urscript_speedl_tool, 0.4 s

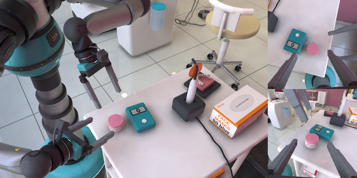R -109 635 453, 56 37 74, 80 0 -60, 80. L -84 576 530, 34 90 -28, -63 0 -77, 80. Camera 1531, 0 71 70, 100 0 0

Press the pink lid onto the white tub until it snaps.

halt
